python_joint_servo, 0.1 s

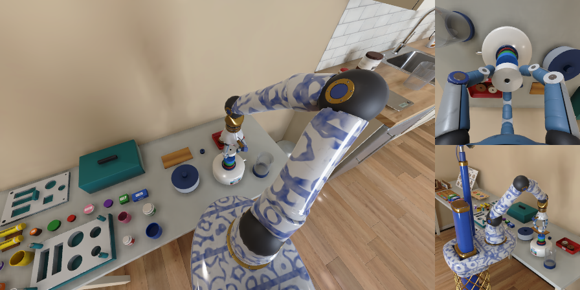R joints 64 33 67 124 -41 50 -43, 420 -55 209, 0 1 -100, 33 95 1, 50, tips 0 -33 146, 27 16 146, -30 17 146. Torso joints 574. Base. Head -17 53. Camera 12 130 831, 58 -17 -80, -29 -96 0
arm.servo_j([1.123, 0.583, 1.173, 2.166, -0.717, 0.866, -0.744])
arm.gripper.move(0.050)
arm.move_thumb(0.000, -0.033, 0.146)
arm.move_index(0.027, 0.016, 0.146)
arm.move_middle(-0.030, 0.017, 0.146)
torso.move(0.574)
base.move(0.000, 0.000, 0.000)
head.move(-0.292, 0.920)

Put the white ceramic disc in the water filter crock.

arm.servo_j([1.112, 0.589, 1.158, 2.173, -0.730, 0.851, -0.733])
arm.gripper.move(0.036)
arm.move_thumb(0.000, -0.021, 0.143)
arm.move_index(0.015, 0.009, 0.141)
arm.move_middle(-0.015, 0.009, 0.141)
